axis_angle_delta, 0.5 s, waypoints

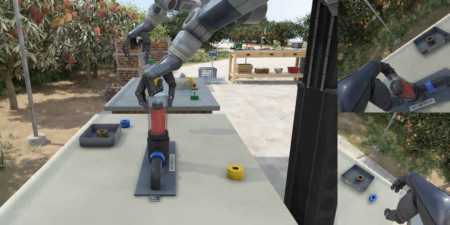R 489 -349 296, -1 0 -100, 94 -35 -1, 50, tips 15 14 124, 24 79 125, 6 80 125, -10 40 66, -21 40 59. L 515 5 190, 0 1 -100, -97 24 0, 49, tips 15 -14 124, 25 -78 125, 6 -78 125, -10 -41 57, -22 -41 52. Base. Camera 717 707 369, -31 -91 -27, -95 32 -1

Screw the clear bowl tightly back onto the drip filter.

right position: 0.0 0.0 0.0; gripper: 5.0; thumb: 0.0 0.0 0.0; index: 0.0 0.0 0.0; middle: 0.0 0.0 0.0; ring: 0.0 0.0 0.0; little: 0.0 0.0 0.0
left position: 0.0 0.1 -0.1; rotation: 0.00 0.00 -1.00 37.8; gripper: 3.5; thumb: 0.5 -5.0 -1.8; index: -0.3 2.6 -0.7; middle: 0.0 2.6 -0.9; ring: 0.0 -0.2 -0.1; little: 0.0 0.0 -0.1
base: 0.0 0.0 0.0
